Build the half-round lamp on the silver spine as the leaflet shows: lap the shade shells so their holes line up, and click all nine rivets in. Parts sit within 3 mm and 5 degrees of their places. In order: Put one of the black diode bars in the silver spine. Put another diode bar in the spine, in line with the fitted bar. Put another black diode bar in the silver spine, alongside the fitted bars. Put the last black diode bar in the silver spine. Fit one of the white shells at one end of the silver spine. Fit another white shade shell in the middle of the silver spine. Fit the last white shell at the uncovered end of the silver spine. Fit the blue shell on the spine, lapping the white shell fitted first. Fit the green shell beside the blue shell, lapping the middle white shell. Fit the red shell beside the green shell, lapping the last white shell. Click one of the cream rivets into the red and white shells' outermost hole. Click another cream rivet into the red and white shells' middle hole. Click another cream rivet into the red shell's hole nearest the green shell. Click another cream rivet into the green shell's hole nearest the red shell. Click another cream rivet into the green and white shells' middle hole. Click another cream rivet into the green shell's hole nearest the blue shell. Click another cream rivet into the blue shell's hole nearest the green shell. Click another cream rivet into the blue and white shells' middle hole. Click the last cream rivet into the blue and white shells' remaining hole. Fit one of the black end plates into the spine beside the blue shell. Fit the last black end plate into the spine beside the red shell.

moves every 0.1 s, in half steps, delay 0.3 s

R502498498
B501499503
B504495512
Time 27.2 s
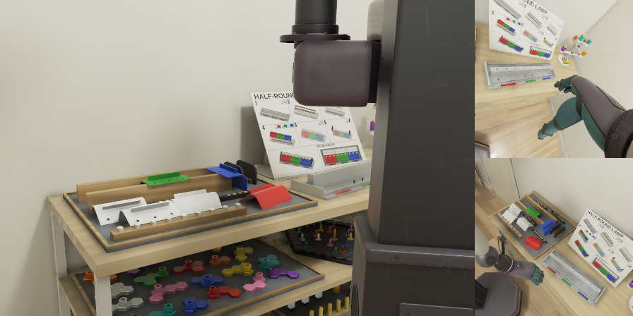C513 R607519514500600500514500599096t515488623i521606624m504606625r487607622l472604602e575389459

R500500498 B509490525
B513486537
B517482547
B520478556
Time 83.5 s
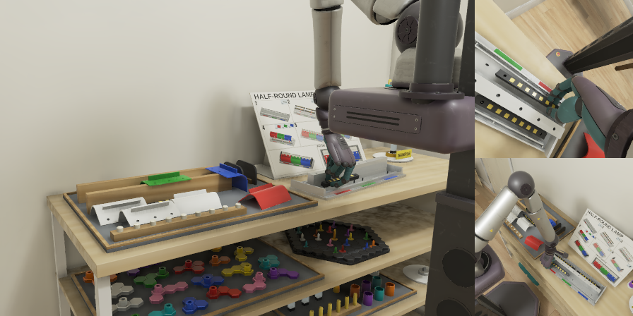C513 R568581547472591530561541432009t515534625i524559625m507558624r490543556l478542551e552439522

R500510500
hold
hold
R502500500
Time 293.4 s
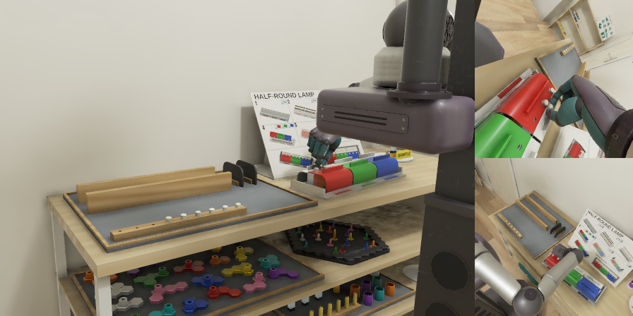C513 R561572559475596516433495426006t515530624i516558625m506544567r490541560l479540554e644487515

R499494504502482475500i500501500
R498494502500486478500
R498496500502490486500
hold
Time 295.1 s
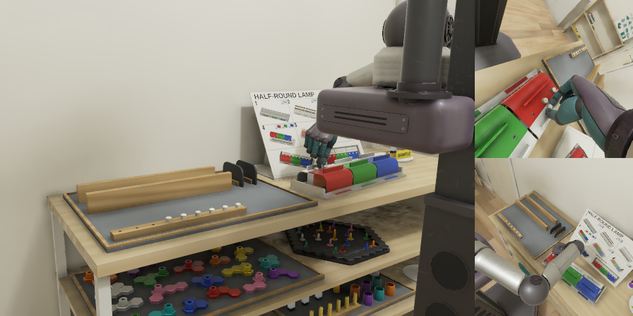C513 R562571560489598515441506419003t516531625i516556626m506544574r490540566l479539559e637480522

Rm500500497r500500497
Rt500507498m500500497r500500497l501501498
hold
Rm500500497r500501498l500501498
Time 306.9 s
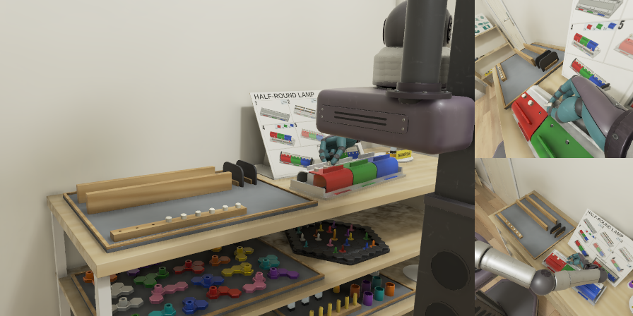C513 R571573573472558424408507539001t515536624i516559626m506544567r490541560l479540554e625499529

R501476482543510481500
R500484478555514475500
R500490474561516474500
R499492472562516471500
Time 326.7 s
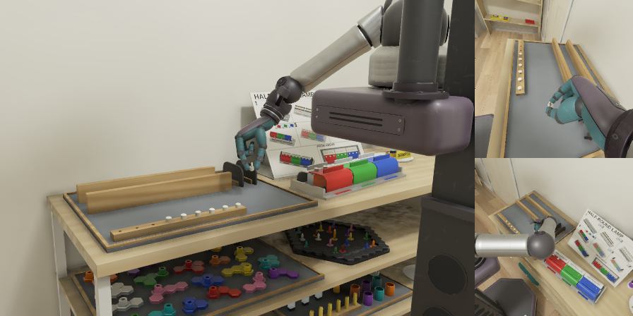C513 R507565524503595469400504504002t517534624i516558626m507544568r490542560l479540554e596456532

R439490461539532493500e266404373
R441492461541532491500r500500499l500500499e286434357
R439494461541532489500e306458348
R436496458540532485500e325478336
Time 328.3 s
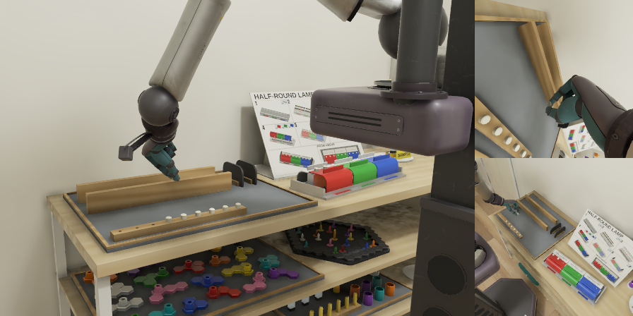C513 R459566495549577541435501576001t517534624i516558626m507544566r490542558l478541553e498451459

R495562493m500500502
R500536498t500507498r500500501l500500501
hold
hold
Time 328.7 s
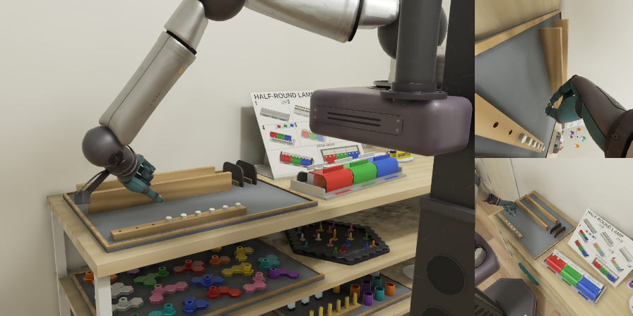C513 R453579489563566540446501584002t517534625i516558626m507544567r490542559l479541554e492473455

hold
hold
hold
hold
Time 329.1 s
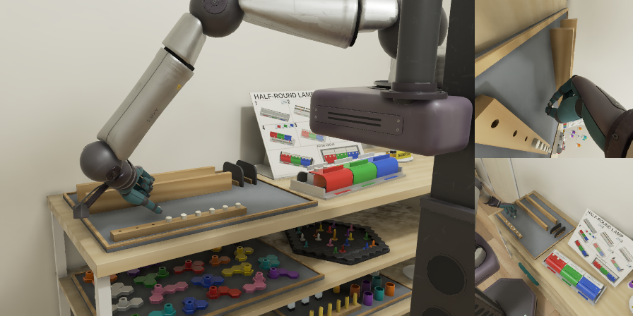C513 R453582489563566540446500584002t517535625i516558626m507544568r490542560l478541554e492476455

R504496501
hold
hold
hold
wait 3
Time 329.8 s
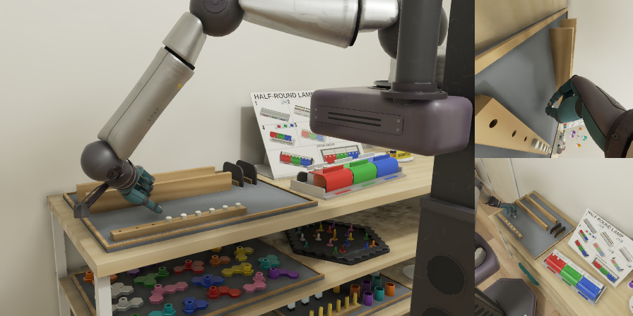C513 R453582489563566540446500584002t517535625i516558626m507544568r490542560l478541555e492475455

R504506499
R504514499
R502520500
R502518500
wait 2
R502500500t499506498
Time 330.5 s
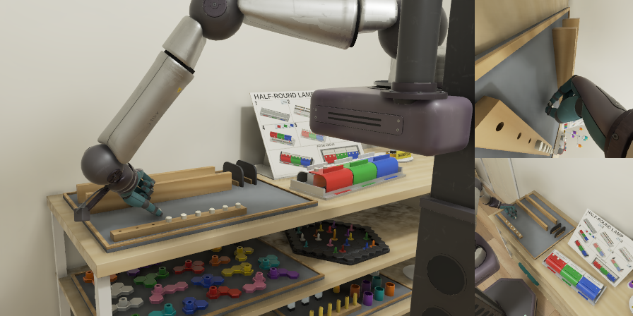C513 R453584489563566540446500584002t517535625i516558626m507544568r490542560l478541555e492477455

hold
hold
Rt500503499i501496499
Rt501500500i500501500
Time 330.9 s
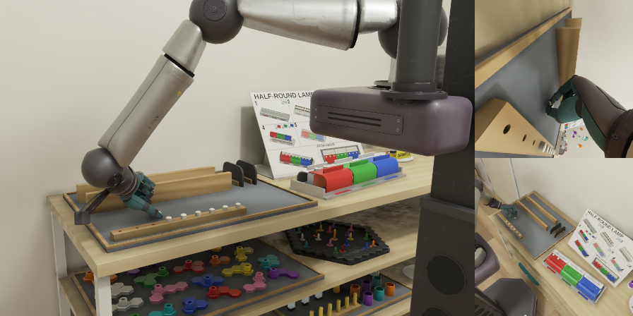C513 R453585489563566540446500584002t517535625i516558626m507544568r490542560l478541555e492478455

Rt501498500i500502500
Rt500496500i499504500
Rt500493500i499507499m500500502r500500502l500499501
Rt499494500i499505499l501499503
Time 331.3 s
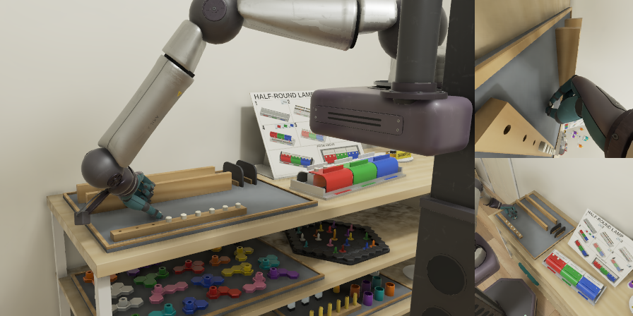C513 R453585489563566540446500584003t517534625i516559626m507544568r490542560l478541555e492478455

Rt499498500i500502499m500500502l501498503
Rt499501500m499500502r500500502l501499503
Rt499502500m499500502r500500502l500500502
Rm500500502r500500502
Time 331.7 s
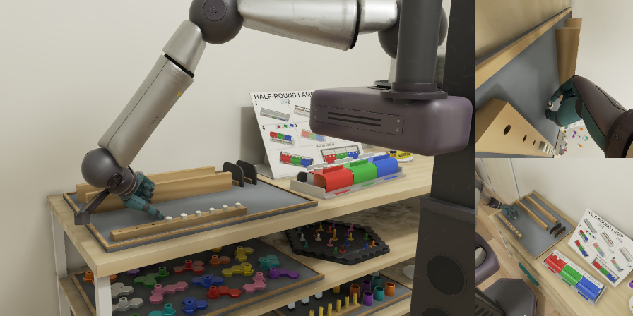C513 R453585489563566540446500584011t516528625i515565625m507544570r490541562l479539558e492478455

R502496500m500500502r500500502l500500501
Rm500500502
Rr500499501
Rm500500501r500499501
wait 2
R504484499497500507500e503474495
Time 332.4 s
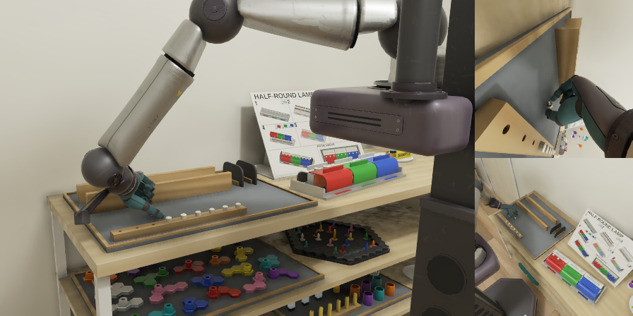C513 R453585489563566540446500584010t515529625i515565625m506544574r490540566l479539559e492478455

R504472501492500513500
R507470503484500527500
R511476506474502541500
R513484508468502552500
R515490508463502557500
R515492506463502559500
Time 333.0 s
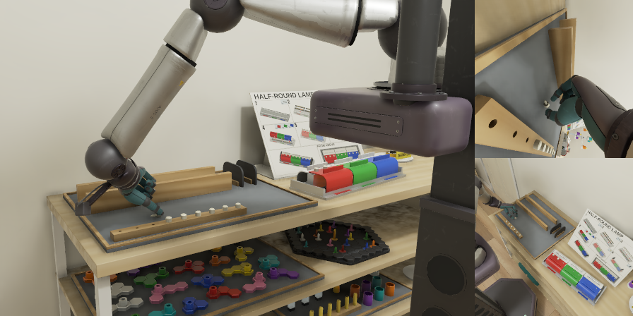C513 R453582489559572538446500584010t515529625i515565625m506544574r490540566l479539559e492472455

R515492506461502559500e529422517
R515492506463502559500e525436504
R517494505463502557500e520450499
R519498505464502555500e517466517
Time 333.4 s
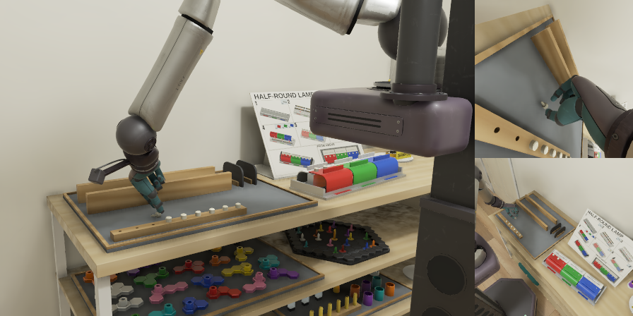C513 R454581490530593520447499585010t515529625i515565625m506544574r490540566l479539559e498453462

R521500505466502550500e521482563
R521502505466502550500e532498622
R517502503464502553500e546518667
R512500502463502559500e559540687
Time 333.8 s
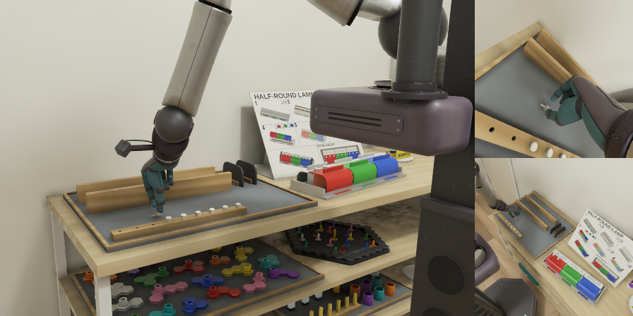C513 R454581491503600504447498585010t515529625i515565625m506544574r490540566l479539559e500447463

R508498501461502561500
R508496501463500561500
R506496501468500554500
R504496501475500543500
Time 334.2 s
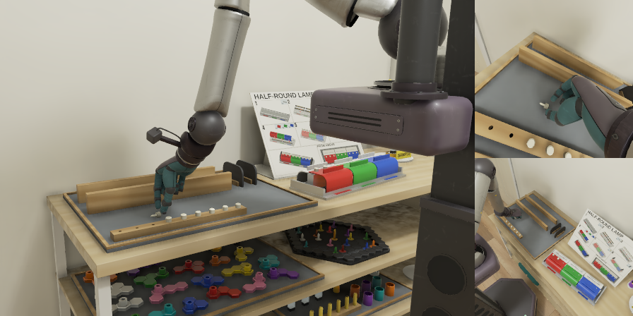C513 R457582492472595484449500586010t515529625i515565625m506544574r490540566l479539559e509451492

R502496500485502529500
hold
R502498500497500507500
hold
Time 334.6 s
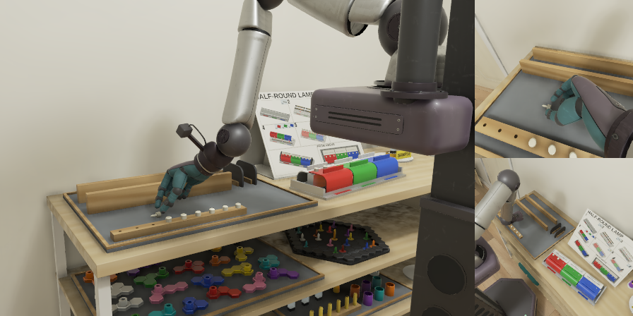C513 R457581491448580469449500586010t515529625i515565625m506544574r490540566l479539559e519461510

hold
hold
hold
hold
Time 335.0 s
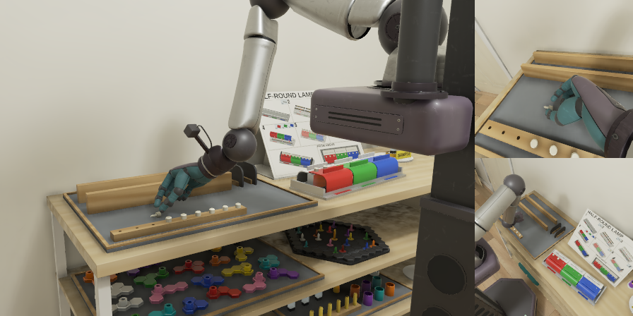C513 R456581491445577468449500586010t515529625i515565625m506544574r490540566l479539559e520462512

hold
R500508500500496500500
R498518498500490500500
R498524500
R500522500
R502514500
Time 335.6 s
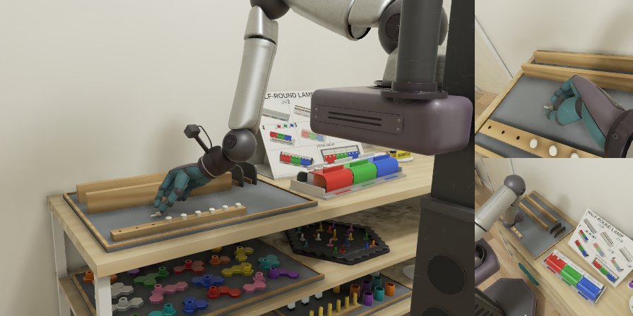C513 R456582491445577467448500586010t515529625i515565625m506544574r490540566l479539559e520463512

hold
hold
hold
Rt499500500
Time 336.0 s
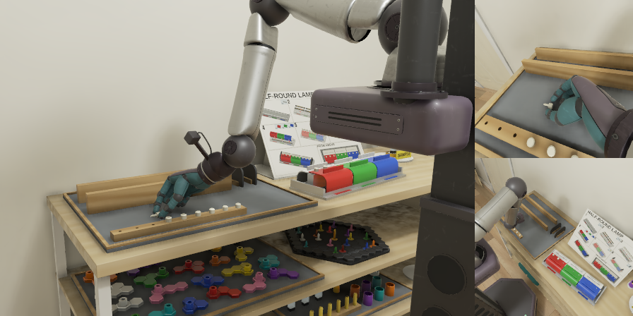C513 R456585491446577465446500584010t515529625i515565625m506544574r490540566l479539559e520466513

R502500500t499505500i500496500
hold
Rt499506500i500496500
Rt499507499i500496500
Rt499508499i500496500
Rt499507499i501495500
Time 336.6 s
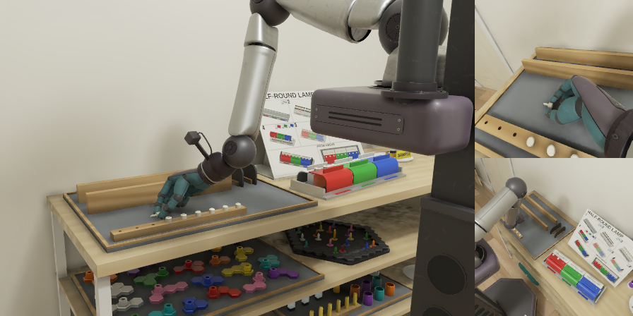C513 R456585491446577465446500584006t516531625i515561625m506544574r490540566l479539559e520466513

Rt499504499i500498500
Rt499507497i501494497m500499498r500500498l500501499
Rt499508497i501494497m500500497r500500497l501500497
Rt499510498i501492498
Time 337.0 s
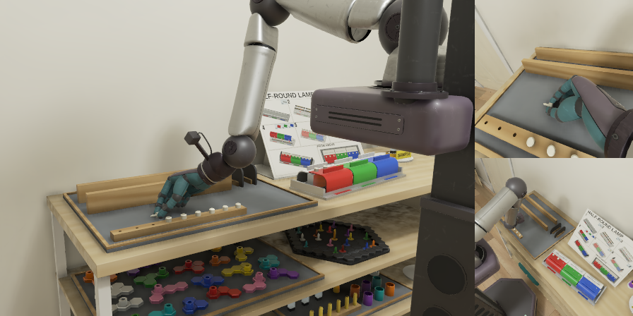C513 R456585491446577465446500584002t516535625i516559626m506544574r490540566l479539559e520466513

Ri501493499m500500497r500500497l501500497
Rt499509498m500500497r500500497
Rm500500497l500501498
Rm500500497r500501497l500501498
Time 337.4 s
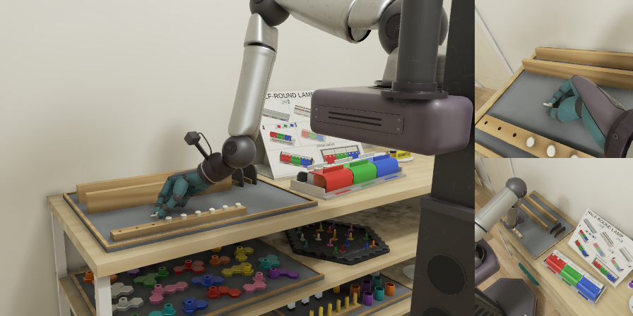C513 R456585491446577465446500584001t516535625i516558625m506544571r490540563l479539557e520466513

hold
R502498500
R502488500
R502476500
R501458496503500495500t500507498m500500499r499501499l500501499
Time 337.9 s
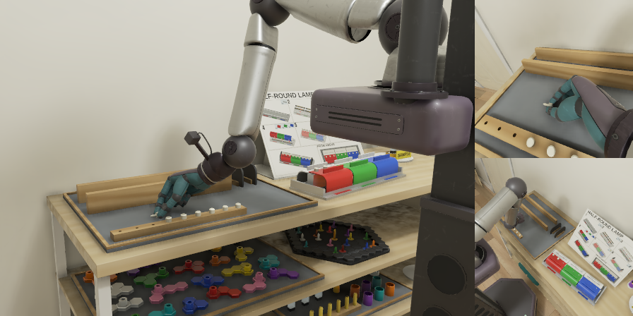C513 R456585491446577465446500584000t516536625i516558626m506544567r490541559l479540554e520466513

R498450490508500488500t501506498i501495498r499501500l500501500
R492458477516500475500m500500501r500500501l500500501
R488472465526500461500
R485484456532500448500
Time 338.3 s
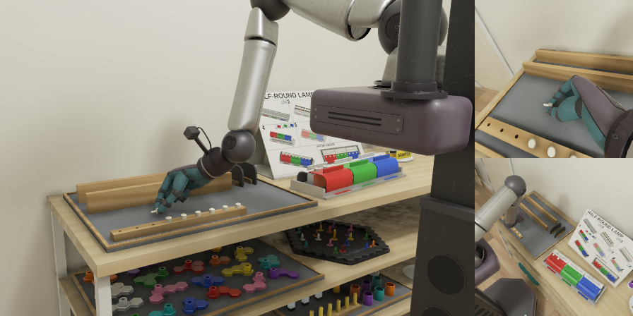C513 R456581491447578466446500584000t515536625i516558626m507544566r490542558l479541553e520463513

R482488452537500443500
R482490452536500445500
R480490455533500452500i501493498
R478490455529500457500t501508498i501492498e470488329
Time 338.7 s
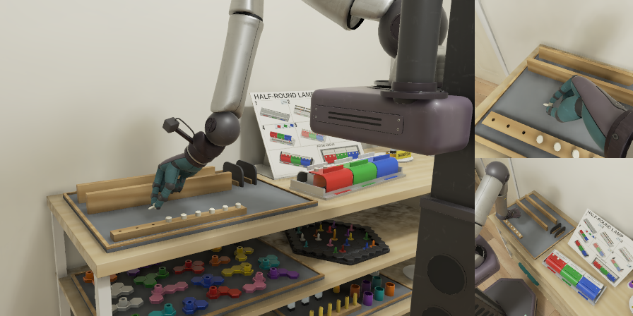C513 R455578486470593480446500584000t516536625i516559626m507544567r490541560l478541554e508447487

R478492455529500457500m500500499r500501499l500500499e480506380
R480496453531500452500
R484500452532500446500t501507498
R485502448535500442500t501505498i501494498
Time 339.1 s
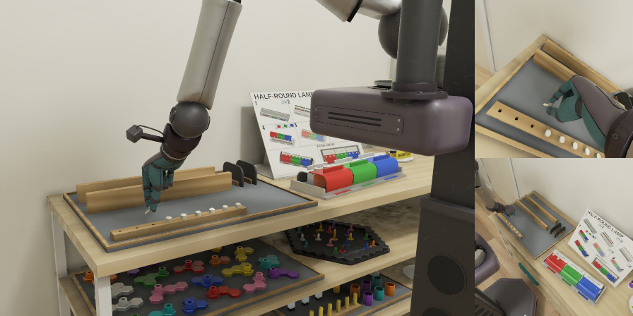C513 R452577480495600497446499584000t516536625i516558626m507544567r490541560l478541554e502443459

R487504445536502437500m500500501r500499501l501500501
R487504445536502437500
R490504451531502444500
R493502461525500455500
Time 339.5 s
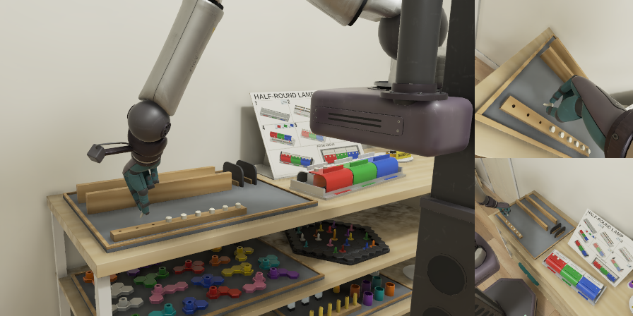C513 R449577473524596517446499584001t516535625i516558626m507544567r490542559l478541553e498451453

R497502468522500464500
R496502474521500468500
R494502475521500468500
R491504473521500466500
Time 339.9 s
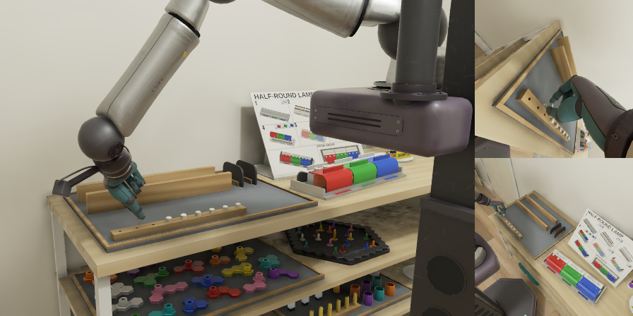C513 R448577467547583529446501584001t516535625i516558626m507544567r490541560l479541554e494462448

R494502477516500473500
hold
hold
hold
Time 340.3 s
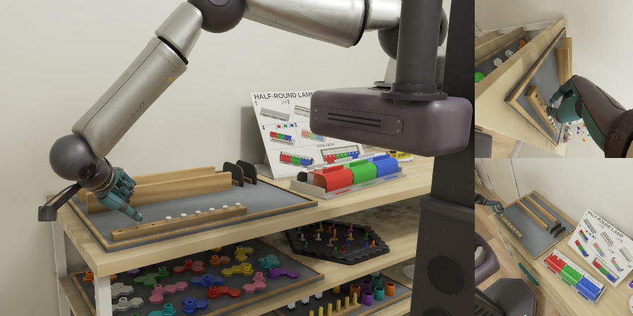C513 R447577464561569538446501584001t516535625i516558626m507544567r490541560l479541554e492474442

hold
hold
hold
hold
hold
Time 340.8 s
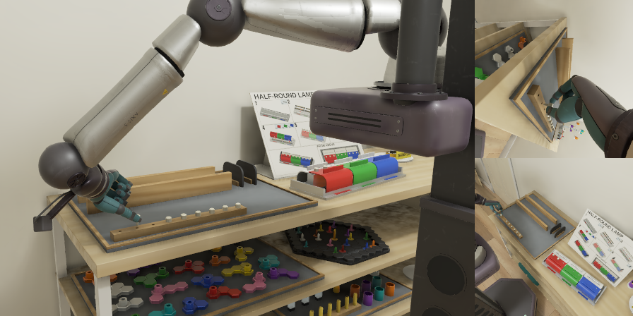C513 R447577463564565540446501584001t516535625i516558626m507544567r490541560l479541554e492480440

R502502498508500501500
R501504496516500501500
R501506496
R502504498511500502500
R502502500504500501500
R502502500
hold
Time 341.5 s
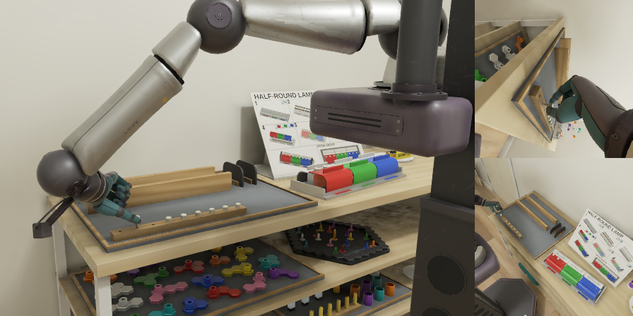C513 R447578462564563544446496584001t516535625i516558626m507544567r490541560l479541554e492484437

hold
hold
hold
hold
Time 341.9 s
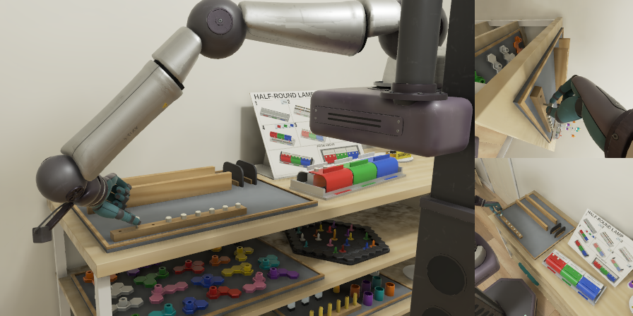C513 R446579462564563545446494584001t516535625i516558626m507544567r490541560l479541554e492485437

R504500499
R504504499
R504506499
R504506499
R502506500
R502506500
R502506500
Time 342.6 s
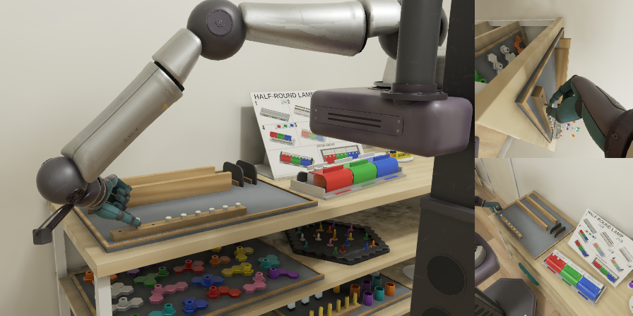C513 R447580462564562545446494584001t516535625i516558626m507544567r490541560l479541554e492486437

hold
hold
hold
hold
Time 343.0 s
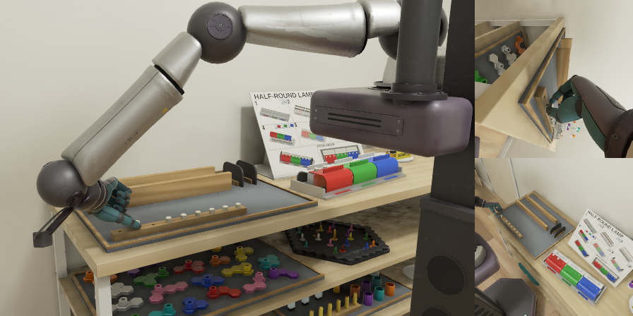C513 R447581462564562545446494584001t516535625i516558626m507544567r490541560l479541554e492487437

R504500501t500503499i500497499
Rt500501500i500499500
Rt500498500i500502500
R502500500t500496500i500504500
R502498500t500495500i499505500
Rm500500501r500500501
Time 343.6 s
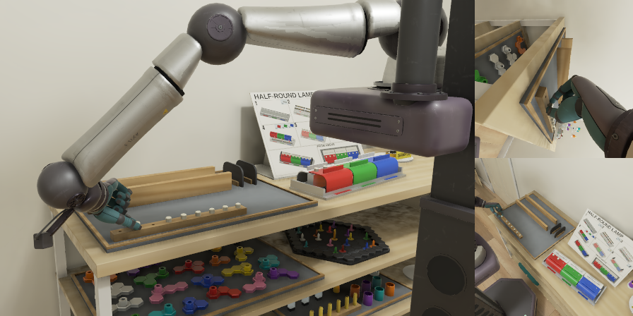C513 R447581462564563545446494584002t516534625i516559626m507544567r490541560l479541554e492488437

R502494500t500498500m500499503r500500502l500499502
R502492500t499500500m500499504r500500503l500499504
Ri500500499m500499504r499500503l500499504
hold
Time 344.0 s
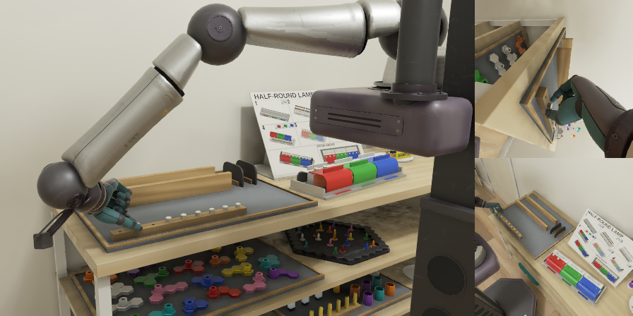C513 R447581462564563545446494584009t516530625i515564626m507544569r490541561l479540555e492488437

Rm500500502r500500502l500500502
Rm500501502
hold
Rr500499501
R504496499t500499499i500501500
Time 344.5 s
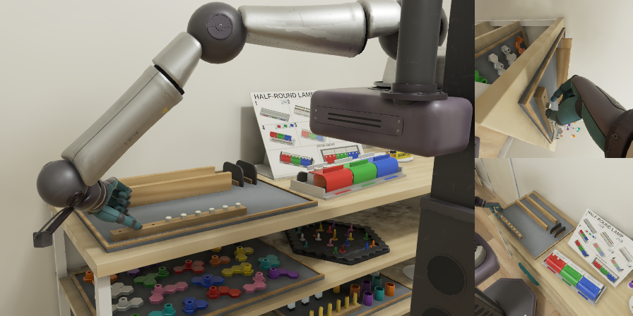C513 R447581462564563545446494584009t515530625i515564625m507543574r490541565l478539559e492487437

R504484499497500505500r500499501e499474496
R504472501492500512500t500499500
R507470503484498525500
R509478507474498537500
R512484508467498546500
R513488508462498553500
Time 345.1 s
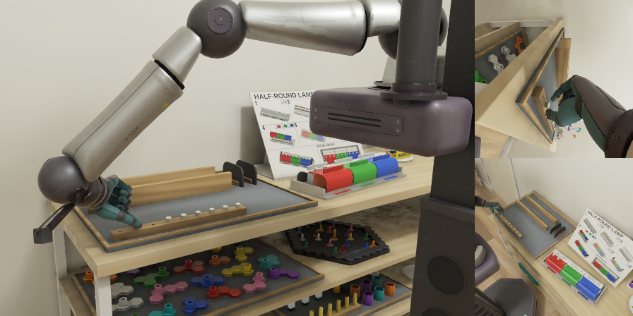C513 R447579462562565544446494584010t515529624i515565625m507544574r490540566l478539560e492483437

R515490506460498553500e524388537
R517492505460498553500
R517492507460498553500
R517494507460498551500
